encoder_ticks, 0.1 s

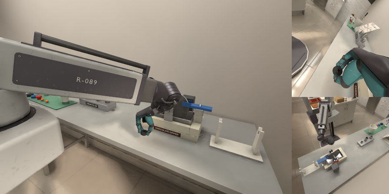R joints 39 75 29 33 -91 -118, 447 -197 65, 0 0 -100, 27 96 0, 23, tips 15 25 122, 24 63 123, 6 62 123, -8 29 70, -16 31 60. Torso joints 679. Base. Camera -76 -400 416, 89 34 -31, 36 -93 3
2489,2899,29,2428,1012,709,23,15,25,122,24,63,123,6,62,123,-8,29,70,-16,31,60,679,0,0,2048

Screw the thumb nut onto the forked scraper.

2517,2953,39,2448,1013,803,8,17,45,115,22,52,120,6,52,119,-8,28,66,-16,31,58,679,0,0,2048
